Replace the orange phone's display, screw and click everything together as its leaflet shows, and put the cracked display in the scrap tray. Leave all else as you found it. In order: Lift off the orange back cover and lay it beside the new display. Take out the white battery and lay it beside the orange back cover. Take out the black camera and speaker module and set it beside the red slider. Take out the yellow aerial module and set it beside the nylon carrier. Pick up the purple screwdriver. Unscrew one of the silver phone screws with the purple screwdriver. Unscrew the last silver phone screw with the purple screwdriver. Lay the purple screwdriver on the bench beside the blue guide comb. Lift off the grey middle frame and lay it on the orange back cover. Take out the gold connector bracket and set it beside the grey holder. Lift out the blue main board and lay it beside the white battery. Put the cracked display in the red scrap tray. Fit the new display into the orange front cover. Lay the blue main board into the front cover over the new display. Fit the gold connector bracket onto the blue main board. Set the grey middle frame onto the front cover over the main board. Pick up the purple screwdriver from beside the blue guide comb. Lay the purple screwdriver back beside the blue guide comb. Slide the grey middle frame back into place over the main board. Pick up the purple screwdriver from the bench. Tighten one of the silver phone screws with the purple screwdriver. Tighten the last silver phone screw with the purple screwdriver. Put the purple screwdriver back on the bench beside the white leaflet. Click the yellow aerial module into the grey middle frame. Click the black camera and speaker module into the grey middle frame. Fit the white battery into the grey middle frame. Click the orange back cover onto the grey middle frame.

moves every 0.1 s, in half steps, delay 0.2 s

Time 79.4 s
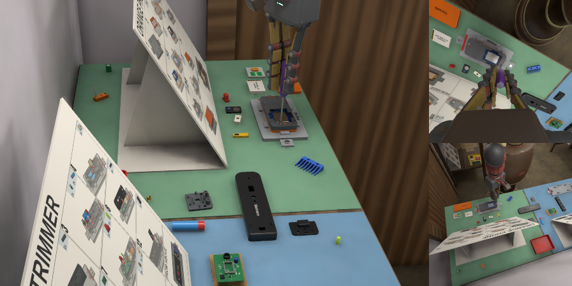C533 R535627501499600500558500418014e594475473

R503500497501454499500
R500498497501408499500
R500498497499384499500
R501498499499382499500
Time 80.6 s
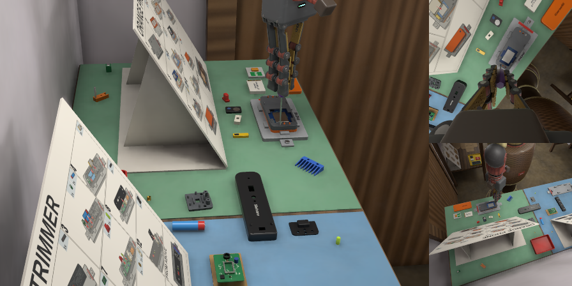C533 R535627501500600500562500578014e593475473

R501498499499382501500
R501498499501386501500
R501498499501410501500
R501498499500438500500
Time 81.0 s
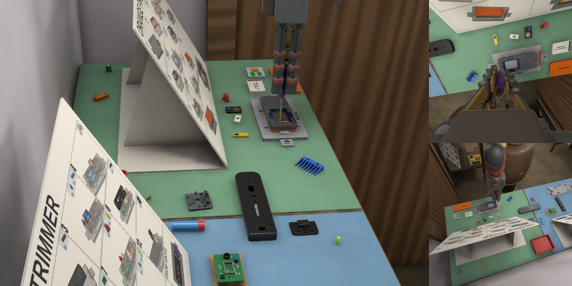C533 R535627501500600500484501599014e593475473

R503498500500464500500
R503498500499480501500
R503498500500490503500
hold
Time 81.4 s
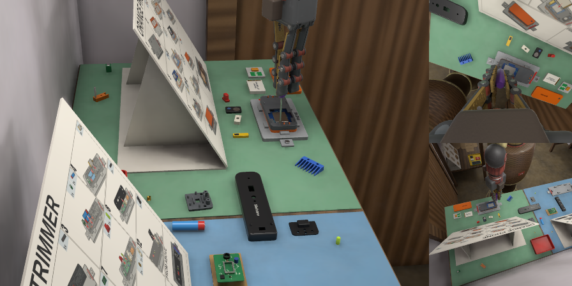C533 R535627501501600500447500585014e593475473

R501498499
hold
R501498499500502500500
hold
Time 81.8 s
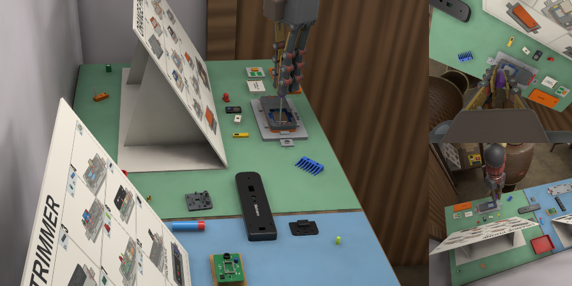C533 R535627501500600500444500583014e593475473

hold
R501490499
R501480501500504500500
R504476516500528500500
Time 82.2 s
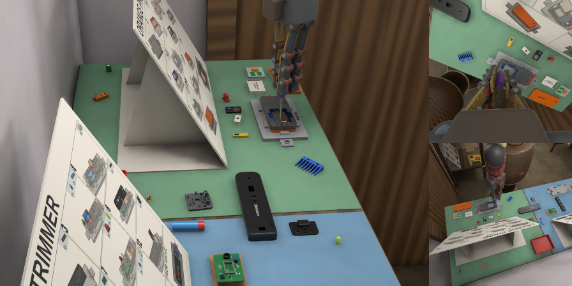C533 R535627501500600500444500583014e594475473

R504480533500554500500
R505488545500572500500
R505494548501578499500
R505496548503580500500
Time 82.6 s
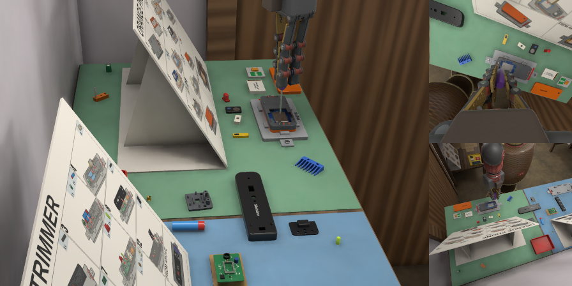C533 R535623506500600499467500594014e595474475

R505496548503580500500
R505496548501580501500
R505496548500582500500
R505496548500582500500
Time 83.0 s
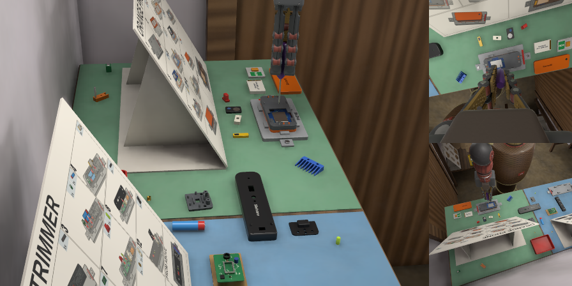C533 R536623516500600500522500597014e595476480

R505496548501578499500
R503500541503566500500
R504502530503552500500
R503506514501530501500
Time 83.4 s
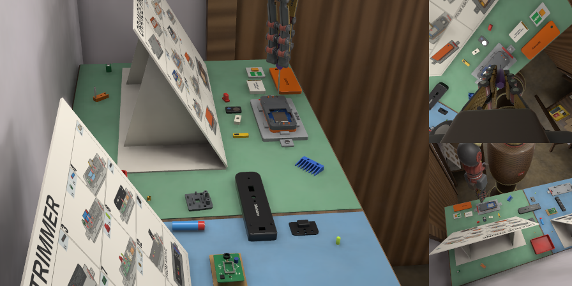C533 R536623526500600499571500571014e594478485

R504508504
Re486504508
hold
R501496499500500500500
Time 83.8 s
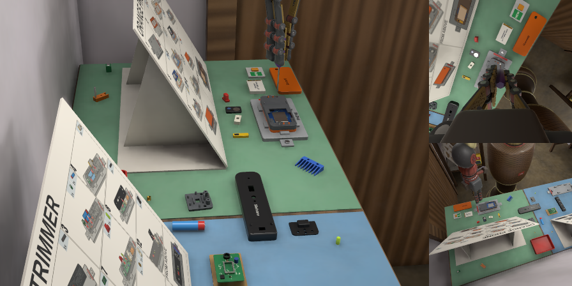C533 R536625529500600500583500556014e594479486

hold
hold
R501502499
R503508497
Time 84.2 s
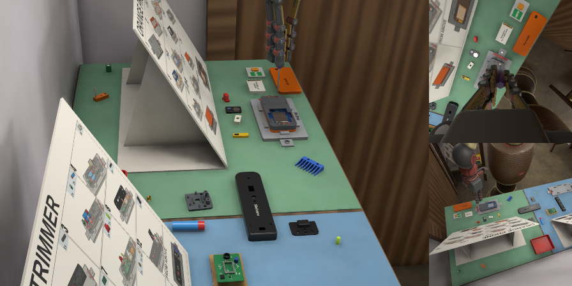C533 R536625529500600500583500556014e593479487

R503510497
R503506497
hold
hold
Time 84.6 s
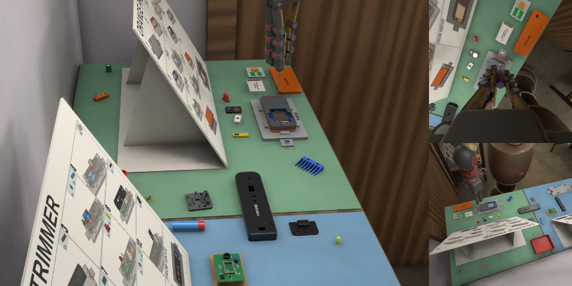C533 R536627529500600500583500556014e592480487

hold
R504498496
R503498494
R504498493
R503498494
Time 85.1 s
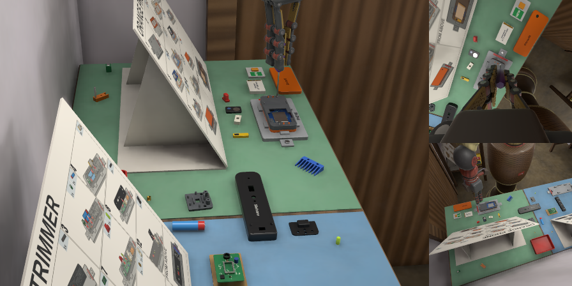C533 R536627529500600500583500556014e592480487

hold
R503498494
R504500496
hold
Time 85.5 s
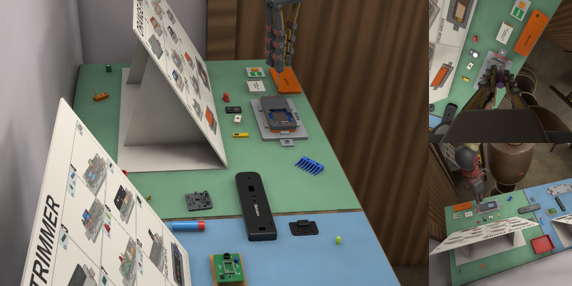C533 R536627528500600501583500556014e592479486

R504500496
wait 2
R504500499
R504500501
R503500503
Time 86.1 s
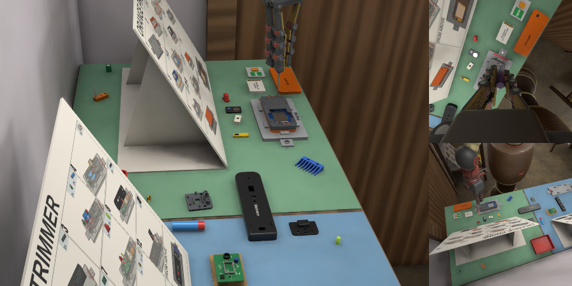C533 R536627528500600501583500556014e592479486

hold
hold
hold
R504500499500460500500
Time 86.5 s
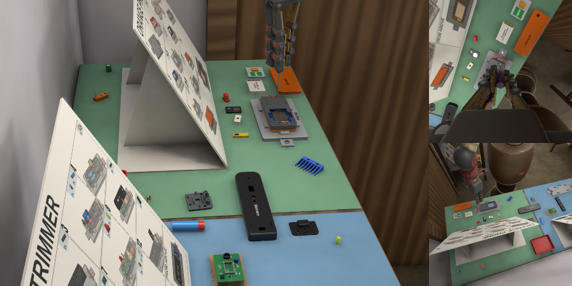C533 R536627529500600500583500556014e592480487

R506498500500422500500
R506498500500402500500
R506498500500400500500
R504498501500400500500
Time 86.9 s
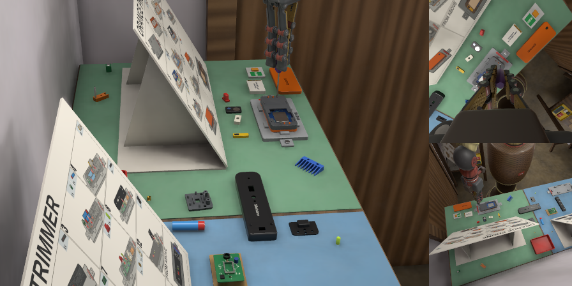C533 R536627529500600500552500586014e592480487

R503498500500400500500
R503498500500400500500
R503498500500400500500
R503498500500402500500
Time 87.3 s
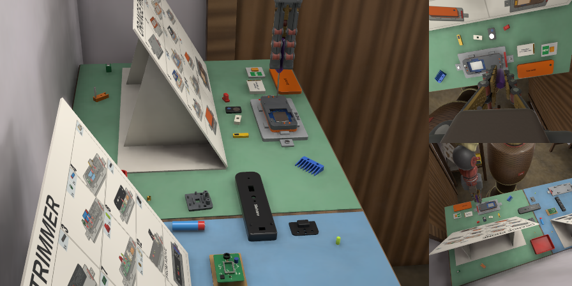C533 R536627529500600500484500599014e592480487

R503496500500410500500
R503490500500458500500
R503484500500516500500
R503484497501572499500
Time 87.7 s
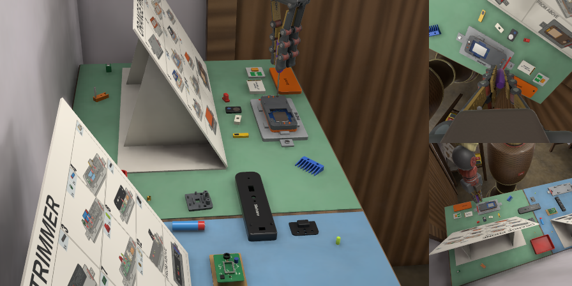C533 R536627529500600499435500576014e593480487

R504492496501606499500
R501496496501624499500
R501498496501626501500
R501498496501628501500
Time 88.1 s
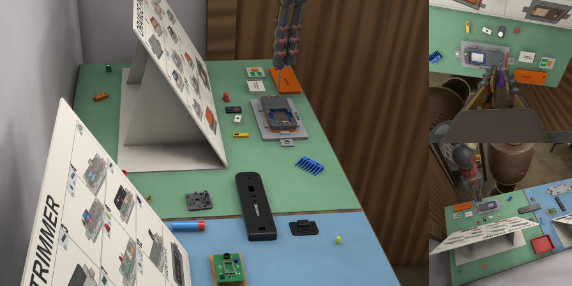C533 R537626529501600500494500600014e593479487

R501498496500628500500
R500496497500628500500
R500498497500626500500
R500498497500628500500
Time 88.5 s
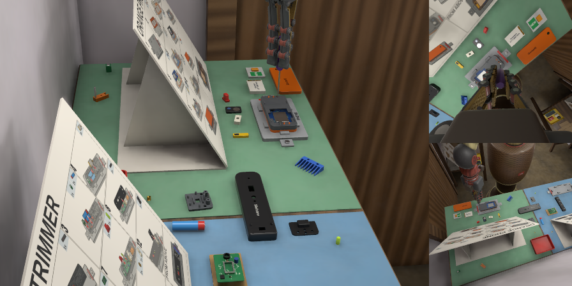C533 R536626529500600500566500575014e593479486

R499498499500628500500
R500498500500628500500
R500500500501626499500
R500498500501628499500
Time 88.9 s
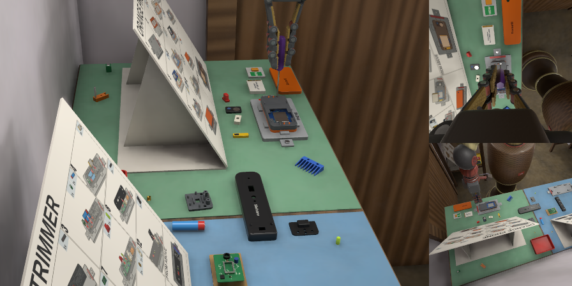C533 R536626528500600500599500484014e593480487

R499498501503620500500
R501500501501578501500
hold
R504500499500506500500
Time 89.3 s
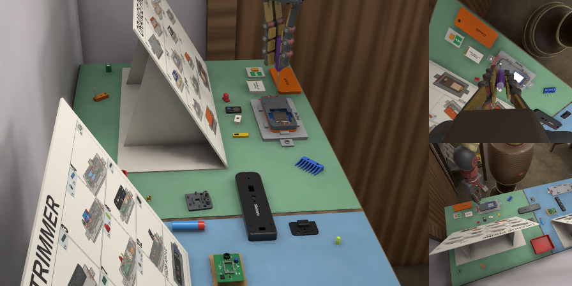C533 R535627529500600500560500420014e592480487

R506500497
R507498499500500500500
hold
R507500499
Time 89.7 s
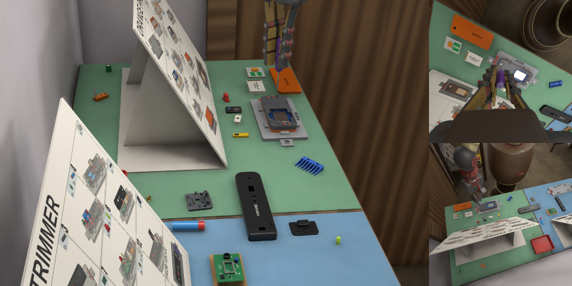C533 R535627529500600500558500418014e592480487

R507500499
hold
R504500499
R504500499
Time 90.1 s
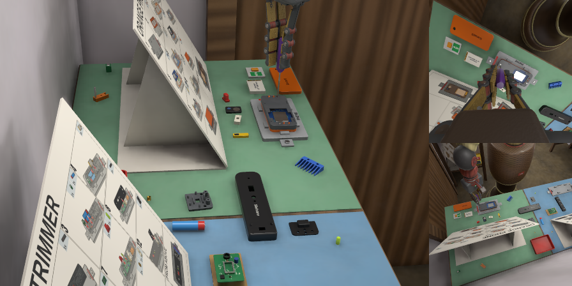C533 R536627529499600500558500418014e593480487

hold
hold
R501500499
hold
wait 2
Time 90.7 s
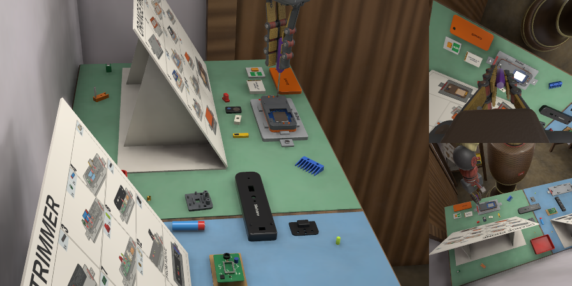C533 R536627529500600500558500418014e593480487

R501500499500454500500
R501498499500408500500
R501498499500384500500
R503498500500380500500
